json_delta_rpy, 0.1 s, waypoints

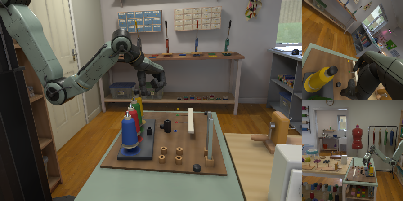R 587 133 1021, 18 -3 -98, 42 91 5, 17, tips 22 31 129, 23 82 130, 8 53 90, -13 48 79. Camera 846 -699 1282, -30 90 -31, 95 30 -4

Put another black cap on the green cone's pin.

{"arm": {"position": {"x": 12.7, "y": 1.3, "z": -13.9}, "rotation": {"roll": 1.7, "pitch": 3.1, "yaw": 8.0}, "thumb": {"thumb_x": 0.1, "thumb_y": -0.4, "thumb_z": 0.0}, "index": {"index_x": -0.2, "index_y": 0.1, "index_z": 0.1}, "middle": {"middle_x": 0.0, "middle_y": 0.0, "middle_z": 0.1}, "ring": {"ring_x": 0.0, "ring_y": 0.3, "ring_z": -0.6}}}
